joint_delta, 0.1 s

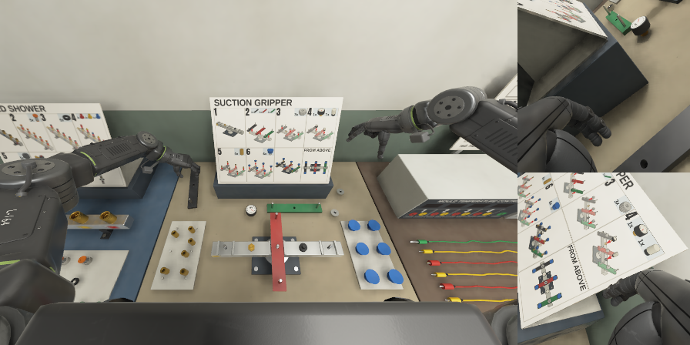R joints 76 76 -71 103 97 -60 -15, 513 -324 282, 0 0 -100, 77 64 0, 81, tips 13 -11 103, 20 89 104, 5 90 105, -9 34 56, -18 33 50. L joints 76 45 -107 55 140 -56 -93, 565 291 69, 1 0 -100, -16 99 0, 49, tips 12 -8 105, 20 -70 105, 6 -70 106, -8 -33 56, -18 -33 50. Torso joints 806. Base. Head 0 52. Camera 129 -1 649, 61 0 -79, 0 -100 0

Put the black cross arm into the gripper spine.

Rt500500500r500500500l500500501 L499508498519496512505501t500500500i500500500m500500500r500500499l500500500 B500500500 E501499
